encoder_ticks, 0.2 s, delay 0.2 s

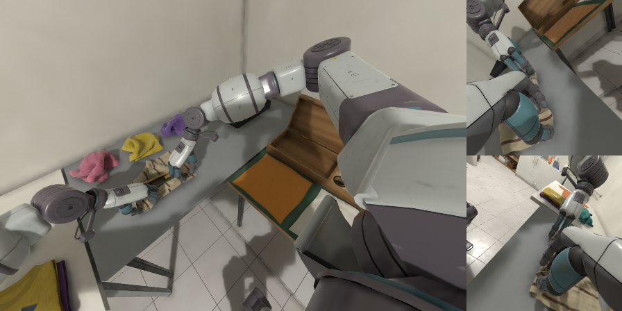R joints 116 58 -115 108 117 -42 -60, 609 -194 850, 0 0 -100, 0 100 0, 23, tips 21 37 153, 30 81 154, 6 79 154. L joints 99 44 -96 111 84 -40 -29, 610 2 828, 12 -4 -99, 0 100 -4, 39, tips 21 -28 153, 30 -88 154, 6 -87 154. Torso joints 455. Base. Head -45 48. Camera 183 -55 1411, 47 -47 -74, -71 -71 0
3373,2711,745,3273,3382,1568,1364,23,21,37,153,30,81,154,6,79,154,3175,2545,955,3306,3003,1597,1718,39,21,-28,153,30,-88,154,6,-87,154,455,0,0,2048,1537,2595

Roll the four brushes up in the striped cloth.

3372,2711,746,3271,3383,1566,1362,10,22,44,153,30,75,154,6,71,155,3144,2570,954,3355,2828,1654,1792,44,22,-28,153,30,-88,154,5,-97,158,455,0,0,2048,1538,2595
